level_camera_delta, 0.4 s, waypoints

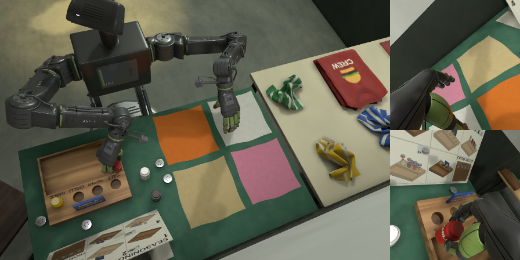R -191 1093 372, 0 100 0, -47 0 -88, 32, tips 15 23 124, 25 71 125, 6 70 125, -10 43 56, -22 42 51. L 220 1010 555, 0 100 0, -38 0 93, 96, tips 15 12 123, 21 -106 124, 4 -106 125, -13 -107 122, -28 -104 102. Base. Camera 1216, 10 89 44, 99 -11 0

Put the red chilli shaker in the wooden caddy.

R436499449499500501485t502523494i498488497m499490496r500500500l500500500 L501500500500500500500 B500500500
